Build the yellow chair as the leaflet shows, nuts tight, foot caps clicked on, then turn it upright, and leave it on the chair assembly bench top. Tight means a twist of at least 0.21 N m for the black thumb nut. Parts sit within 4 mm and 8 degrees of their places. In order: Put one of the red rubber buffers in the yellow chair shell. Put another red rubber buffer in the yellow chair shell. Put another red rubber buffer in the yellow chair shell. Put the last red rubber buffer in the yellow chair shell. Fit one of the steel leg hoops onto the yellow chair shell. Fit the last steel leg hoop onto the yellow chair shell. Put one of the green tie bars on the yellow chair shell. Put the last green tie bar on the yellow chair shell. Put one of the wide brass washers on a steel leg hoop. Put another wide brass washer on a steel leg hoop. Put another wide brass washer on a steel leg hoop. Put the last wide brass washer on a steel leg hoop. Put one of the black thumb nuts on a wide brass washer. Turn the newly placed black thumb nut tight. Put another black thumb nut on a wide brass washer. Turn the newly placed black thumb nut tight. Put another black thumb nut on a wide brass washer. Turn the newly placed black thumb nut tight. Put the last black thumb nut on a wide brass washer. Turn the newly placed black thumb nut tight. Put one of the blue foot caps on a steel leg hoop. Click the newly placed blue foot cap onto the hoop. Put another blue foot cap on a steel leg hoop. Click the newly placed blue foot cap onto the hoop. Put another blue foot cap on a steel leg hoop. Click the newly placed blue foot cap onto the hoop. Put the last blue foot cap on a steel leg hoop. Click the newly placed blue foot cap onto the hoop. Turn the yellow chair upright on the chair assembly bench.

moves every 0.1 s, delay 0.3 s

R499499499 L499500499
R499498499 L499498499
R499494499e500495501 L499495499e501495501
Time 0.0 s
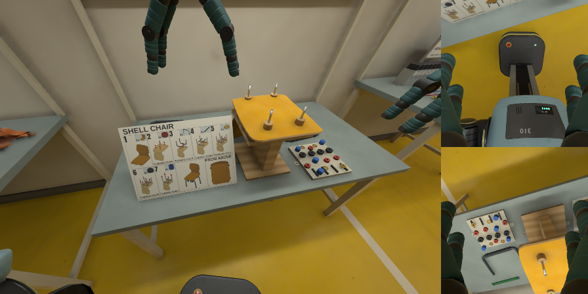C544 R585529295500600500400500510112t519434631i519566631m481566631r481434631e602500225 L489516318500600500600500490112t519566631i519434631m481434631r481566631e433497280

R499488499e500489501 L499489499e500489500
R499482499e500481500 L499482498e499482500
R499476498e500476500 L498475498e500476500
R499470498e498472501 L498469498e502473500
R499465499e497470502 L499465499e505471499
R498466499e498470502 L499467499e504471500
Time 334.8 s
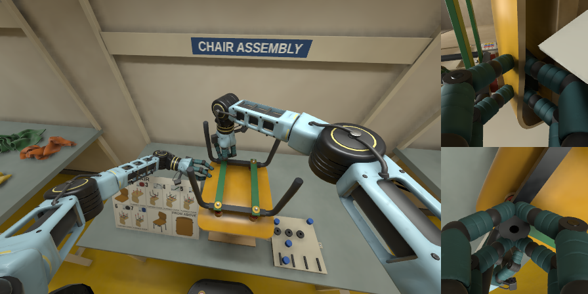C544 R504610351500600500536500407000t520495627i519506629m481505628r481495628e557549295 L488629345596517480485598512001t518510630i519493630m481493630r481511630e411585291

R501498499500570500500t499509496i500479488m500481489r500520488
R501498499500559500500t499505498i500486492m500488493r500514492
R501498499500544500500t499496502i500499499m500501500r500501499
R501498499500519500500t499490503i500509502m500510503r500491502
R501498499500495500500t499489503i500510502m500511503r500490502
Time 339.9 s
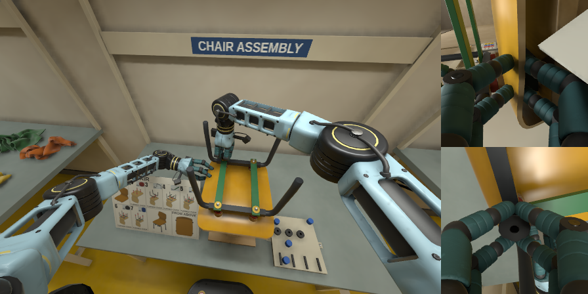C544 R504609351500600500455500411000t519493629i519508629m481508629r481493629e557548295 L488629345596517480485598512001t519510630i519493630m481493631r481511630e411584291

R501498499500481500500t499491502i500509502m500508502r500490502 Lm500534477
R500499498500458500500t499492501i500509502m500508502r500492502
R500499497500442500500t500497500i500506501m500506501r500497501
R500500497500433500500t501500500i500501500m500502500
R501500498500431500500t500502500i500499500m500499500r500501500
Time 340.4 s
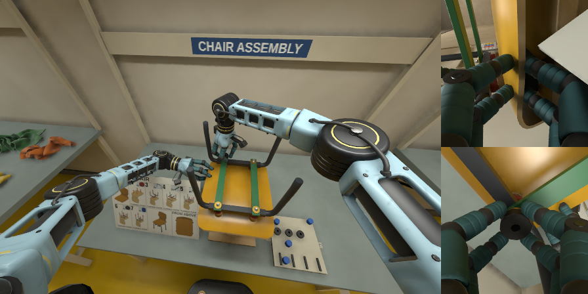C544 R504609352500600500436500423015t518484631i519515631m481515631r481484631e556546295 L488629344596517480485598512001t519510630i519493630m481493631r481511630e411585291

R501500498500430500500i500498500
R501499499500437500500t500505500i500494500m500494500r500506500
R501499499500448500500t500505500i500494500
Rt500505500i500494500m500494500r500505500
R501499498501493501500t500505498i500491497m500491497r500509497
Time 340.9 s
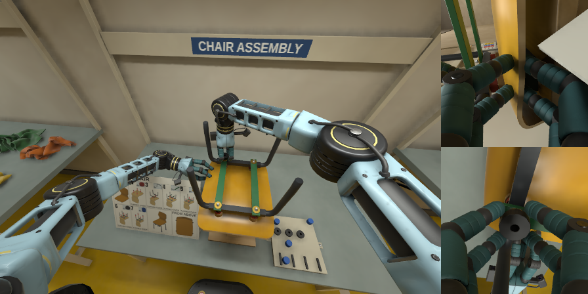C544 R504609351500600500520500402018t518484631i519517631m481517631r481483631e556548295 L488629345596517480485598512001t519510630i519493630m481493631r481511630e411584291

R501499498501519501500t500508496i500485493m500487494r500514494
R501499498501542500500t500506497i500487494m500489495r500512495
R501499498500558500500t500506498i500488495m500489496r500512495 Lm500533478
R500498498500567500500t500507498i500486494m500488495r500514494
R500498498500570500500t500508497i500484493m500486494r500515493
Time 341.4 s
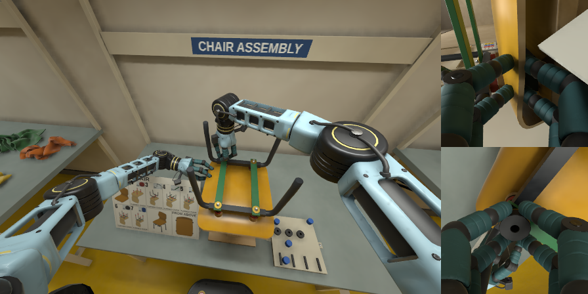C544 R504609351500600500542500409004t519491630i519511631m481510630r481489631e557548295 L488629345596517480485598512001t519510630i519493630m481493631r481511630e411584291

R501498499500570500500t500507497i500485494m500488495r500513494 Lm500534477
R501498499500563500500t500503499i500493498m500494498r500506498
R501498499500551500500t499500500i500501500m500501500r500499500
Rt500497500i500503500m500503500r500497500
R501499498500507500500t500496500i500504500m500504500r500495500
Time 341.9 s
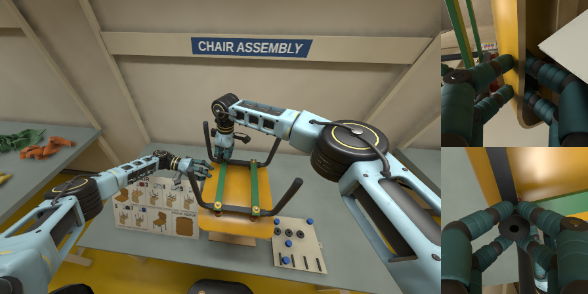C544 R504609351500600500455500411002t519492630i519510631m481508630r481492630e557547295 L488629345596517480485598512001t519510630i519493630m481493631r481511630e411584291

R501499498500481500500t500496500m500504500
R501499498500458500500i500502499
R501499498500442500500i500502499r500498500
R501500498500434500500i500500499
R501500498500431500500
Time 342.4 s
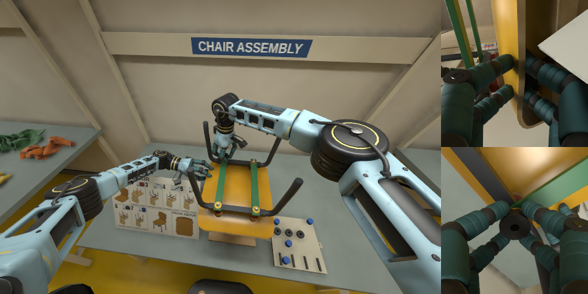C544 R504609351500600500436500423012t519487630i519515631m481513631r481487631e556547295 L488629345596517480485598512001t519510630i519493630m481493631r481511630e411584291

R500499498500430500500t500499500m500501500r500499500
R500499498500437500500t499503501i500497501m500496501r500504501
R500499498500449500500
Rt500501500i500496500m500501500
R501500499500493501500t500504498i500494497m500493497r500507497
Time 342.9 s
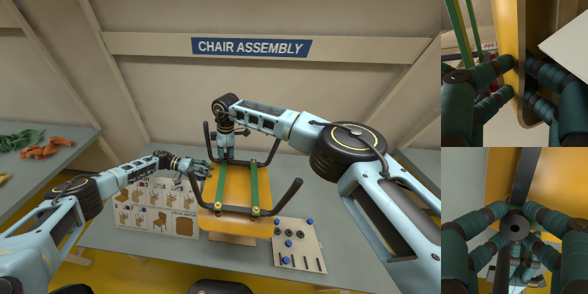C544 R504609351500600500520500402013t519486630i519515630m481514631r481485631e557548295 L488629345596517480485598512001t519510630i519493630m481493631r481511630e411584291

R501500499500519501500t500512494i500481491m500480490r500519490
R501499499500542500500t500517491i500474485m500472484r500526484
R501499498501558500500t500514493i500478488m500476486r500522487
R501498498501566500500t499512494i500481490m500478488r500519489
R501498498501569500500m500479489
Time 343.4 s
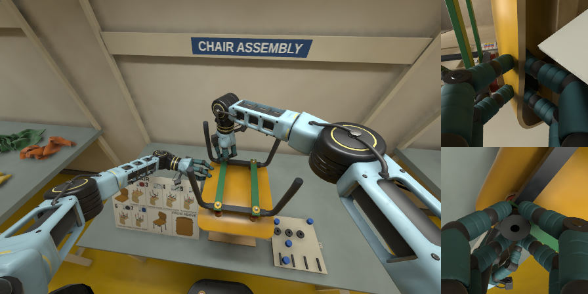C544 R504609351500600499541500409004t519490630i519511630m481510630r481491630e556548295 L488629345596517480485598512001t519510630i519493630m481493631r481511630e411584291

R501498498500570500500m500480489
R501498498500564500500t499510495i500484491m500482490r500516491
R501498498500552500500t499503499i500493497m500492496r500507497
R501498498500535500500t499496501i500503500m500503500r500496500
R501498498500520500500t499494502i500507502m500507501r500492502
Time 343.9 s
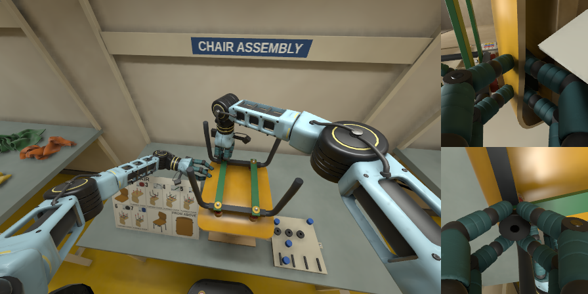C544 R504610351500600500455500411002t519491629i519509629m481509630r481492629e557548295 L488629344596517480485598512001t519510630i519493630m481493631r481511630e411584291

Rt499494501i500507502m500507501r500492501
Rt500495501i500506502m500506501r500493501
Rt500498500i500503500m500502500r500497500
Ri500501500
R501499499500498500500t500501500i500499500m500499500r500501500
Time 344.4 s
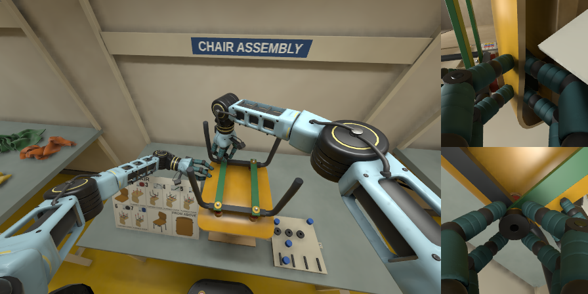C544 R504609351500600500424500435014t518485631i519515631m481515631r481486631e557547295 L488629345596517480485598512001t519510630i519493630m481493631r481511630e411584291

R501499499500491500500
R501499498500480500500
R501500498500463500500
R501500498500448500500
R501500498500437500500
R500499498500432500500
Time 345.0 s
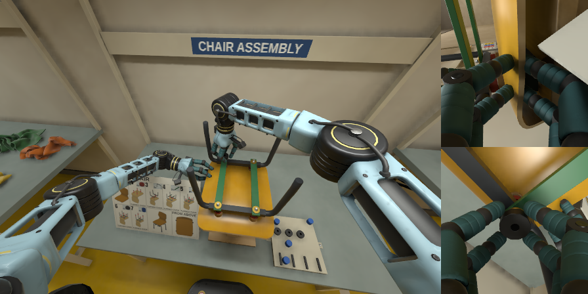C544 R504609352500600500429500430017t519483631i519517631m481517631r481483631e556547295 L488629345596517480485598512001t519510630i519493630m481493631r481511630e411584291

R500499498500430500500
R500499499500432500500t500505500i500495500m500495500r500505500
R501500499500443501500
R501500498500458501500t500505500i500495500m500495500r500505500
R501499498500482500500t500503499i500493498m500495499r500505499
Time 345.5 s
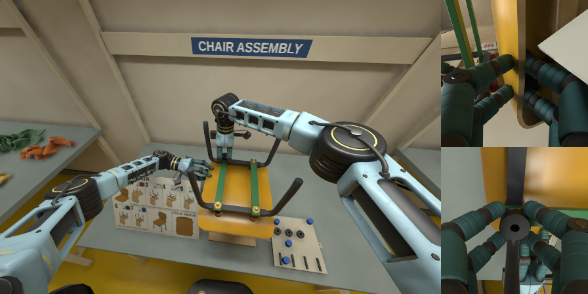C544 R504609351500600500501500400017t519483631i519516631m481517631r481483631e557548295 L488629345596517480485598512001t519510630i519493630m481493631r481511630e411584291

R501499498500505500500t500508497i500485494m500487495r500513495
R501499498500531500500t500513494i500479489m500481490r500519490
R501499499501551500500t500509496i500485493m500487494r500513494
R501498499501563500500t500506498i500488495m500489495r500510496
R500498499500568500500t499505498i500490496m500491496r500509496
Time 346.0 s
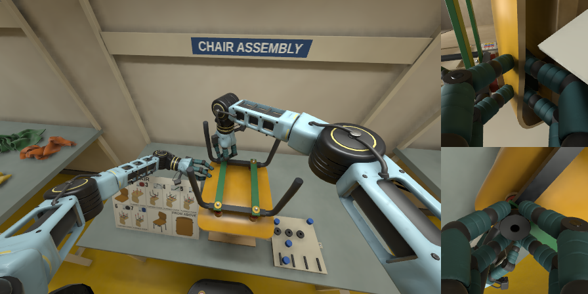C544 R504609351500600500549500413005t519489631i519511631m481510631r481490630e556549295 L488629345596517480485598512001t519510630i519493630m481493631r481511630e411585291

R500498499500570500500t499504499i500491496m500492497r500508497
R500498499500569500500i500491496r500507497e495495499
R501498499500558500500t500501499i500495497m500496498r500503498
R501499499500543500500t500496500i500502500m500502500r500497500 Lt499473482i501532478m501533477r501459463
R501499499500518500500t500492501i500507501m500507501r500493501
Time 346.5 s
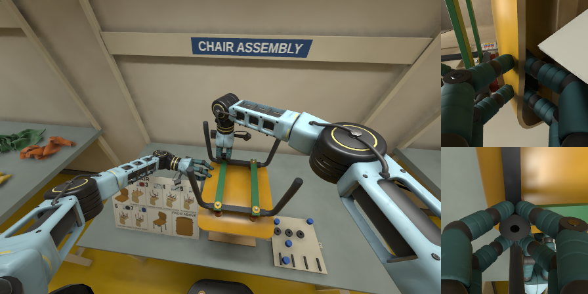C544 R504610351500600500482500402001t519492630i519509630m481509630r481492630e557548295 L488629345596517480485598512001t519510630i519493630m481493631r481511630e411584291

R501499499500495500500t499492501i500507501m500507501r500492501 Li501532479m501534477
R500499498500469500500t499494501i500507500m500507500r500492501
R500499498500450500500t500498500i500506500m500506500r500496500 Li501532479m501533478
R500499498500437500500i500503500m500502500r500499500
R501499498500432500500t500501500i500499500m500499500 Li501532479m501533477
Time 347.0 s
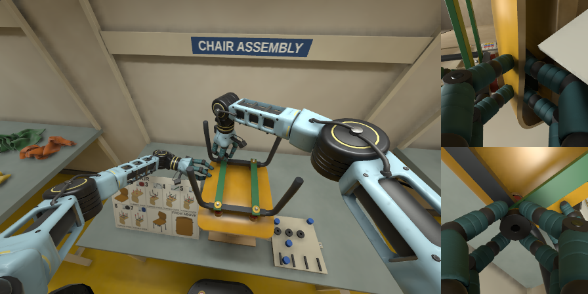C544 R504609352500600500428500430010t519486630i519512631m481512631r481488630e556546295 L488629345596517480485598512001t518510630i519493630m481493631r481511630e411584291

R501500498500430500500r500501500
R501499498500432500500t500504500i500495500m500496500r500504500
R501499498500442501500t500505500i500495500m500496500r500504500
R501499498500457501500i500495500m500496500r500504500
R501500498501482501500t500501500i500498500m500498500r500502500
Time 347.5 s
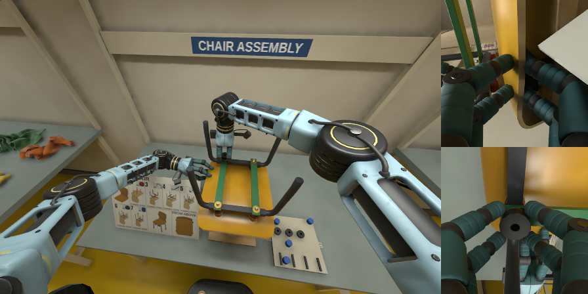C544 R504609352500600499491500400018t519483631i519518631m481517631r481483631e556547295 L488629344596517480485598512001t518510630i519493630m481493631r481511630e411584291

R501500498501506500500t500504498i500491496m500492497r500508497
R501500499501532500500t500511495i500481491m500483492r500517492
R501499499500551500500t500511494i500481490m500483491r500518491
R501498499500563500500t500511495i500481491m500482491r500518491
R501498499500568500500t500512495i500479489m500481490r500520490
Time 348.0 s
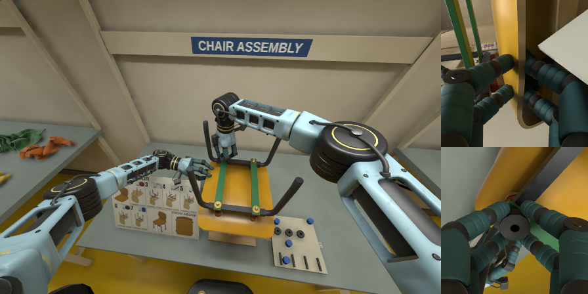C544 R504609351500600500551500414010t519488631i519514631m481513631r481487631e557548295 L488629345596517480485598512001t518510630i519493630m481493631r481511630e410584291

R500498498500570500500t500513493i500476486m500478487r500523487
R500498498500569500500t500510495i500481490m500483491r500517491
R501498498500558500500t500503499i500493498m500495498r500505498
R501497499500543500500t499498501i500502501m500503501r500496501
R501498499500518500500t499497500i500503500m500505501r500495501
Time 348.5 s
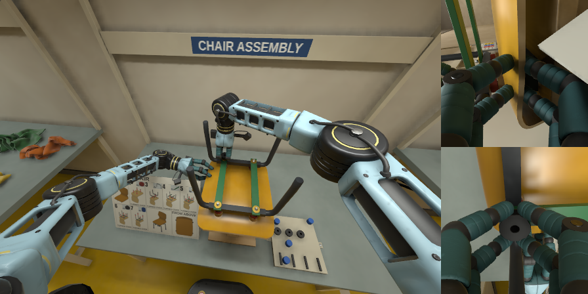C544 R504609351500600500473500404002t519492629i519511630m481509629r481491629e557547295 L488628345596517480485598512001t518510630i519493630m481493631r481511630e411584291

R501498499500495500500
R501499498500469500500m500502500
R501499498500449500500
R501499498500437500500r500498500
R501499499500432500500t500499500r500498500
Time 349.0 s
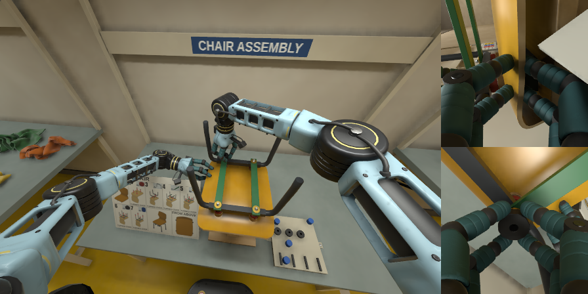C544 R504609351500600500428500430008t519489629i519513630m481511629r481490629e556547295 L488628345596517480485598512001t518510630i519493630m481493631r481511630e411584291

R501499499500430500500r500499500
R501499498500432501500t499500503i500497501m500499502r500502502
R501499498500442501500r500502502
R501500498501457501500i500497501r500503501
R501500498501482500500t500509496i500485494m500486494r500514494
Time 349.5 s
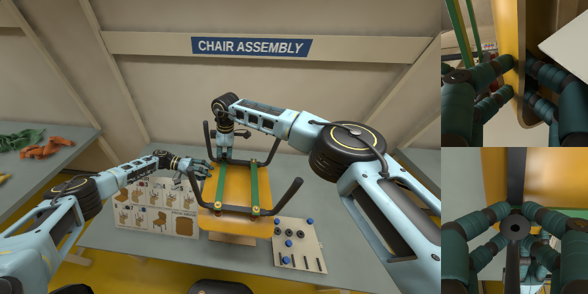C544 R504609352500600499491500400009t519489629i519514630m481512629r481487630e556548295 L488629345596517480485598512001t518510630i519493630m481493631r481511630e411584291

R501501498501506500500t500518491i500473485m500473485r500527485
R501500499500532500500t500515493i500477488m500477488r500522488
R501499499500551500500t499508496i500485493m500485493r500514493
R501499499500563500500t499504499i500490496m500490496r500510496
R501499499500568500500t499502499i500493497m500493497r500506497
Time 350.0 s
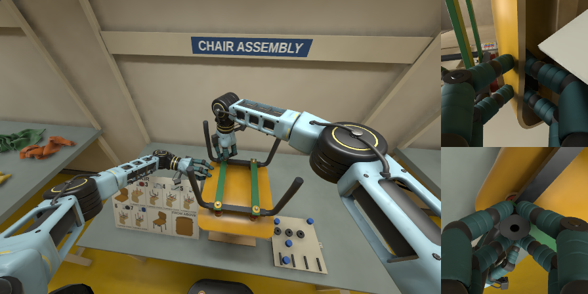C544 R504609351500600500549500413000t519493629i519508630m481508630r481493630e557548295 L488629345596517480485598512001t518510630i519493630m481493631r481511630e411584291

R501499499500570500500t499501500i500495498m500495498r500504498
R501499499500568500500t499500500i500496499m500496499r500504499
R501499499500558500500t499499500i500499499m500498499r500501499
R500499499500544500500t499494501i500504500m500503500r500496501e496495499
R500500499500528500500t499492501i500507501m500507501r500492501
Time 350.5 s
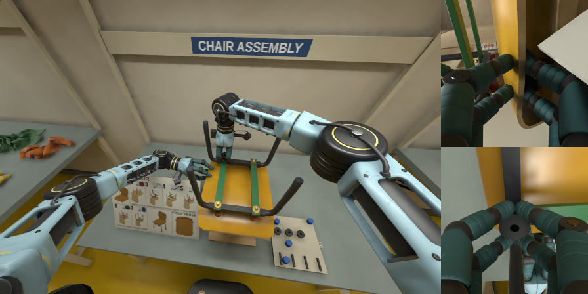C544 R504609352500600500473500404000t519493630i519508630m481509630r481492630e557548295 L488629345596517480485598512001t518510630i519493630m481493631r481511630e411584291

Rt500492501i500508501m500507500r500491501
R500499498t500494500i500508501m500507500r500492501
R500499498t500498500i500507501m500504500
Ri500505501m500501500r500499500
Rt500501500i500501500r500501500
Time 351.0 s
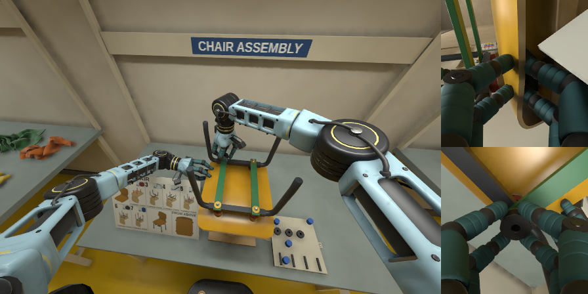C544 R504609352500600500426500433009t518486631i519511630m481513631r481488631e556547295 L488629345596517480485598512001t518510630i519493630m481493631r481511630e411584291

R501499498500495500500i500499500m500499500
R501499498500487500500i500498500
R501499498500472500500
R501500498500455500500
R501500498500442500500
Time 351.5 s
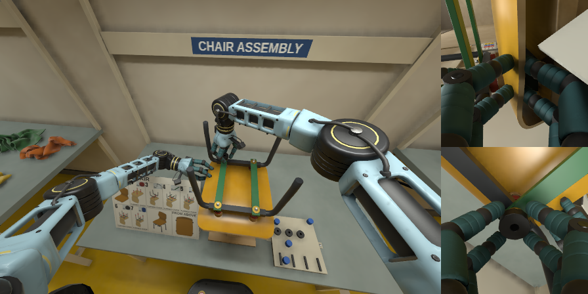C544 R504609352500600500424500435019t519483631i519518631m481517631r481483631e556547295 L488629344596517480485598512001t518510630i519493630m481493631r481511630e411584291

R501500498500434500500
R501499498500431500500
R501499498501430500500
R501499498501436501500t500504500i500494500m500496500r500505500
R501499498500448501500
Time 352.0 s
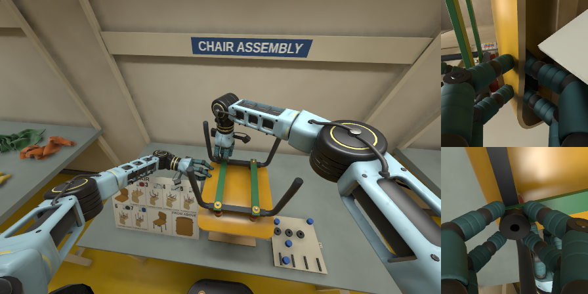C544 R504609351500600499464500407017t519483631i519517631m481517631r481483631e556547295 L488629344596517480485598512001t518510630i519493630m481493631r481511630e411584291

R501499498500470500500t500505500m500496500r500505500
R501499499500494500500t500501500i500496499r500503499
R501499498500519500500t500506497i500487494m500489495r500512494
R501499498500542500500t500509495i500481490m500484492r500518491
R501499498500558500500t500509496i500482491
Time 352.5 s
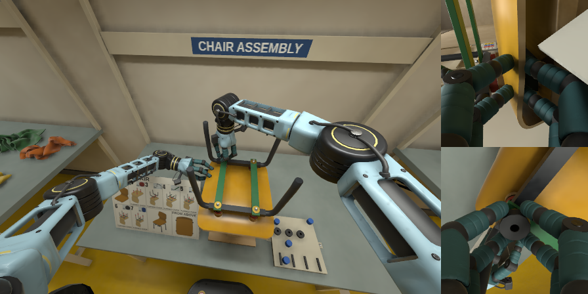C544 R504609351500600500549500413010t519487631i519514632m481513631r481487631e557548295 L488629345596517480485598512001t518510630i519493630m481493631r481511630e411584291

R501498499501566500500t500507497i500486494m500488495r500513494
R501498498501569500500t500509496i500484492m500485493r500516492
R501498498500570500500i500485493m500486493r500515493
R501498498500564500500r500514493
R500498499500552500500
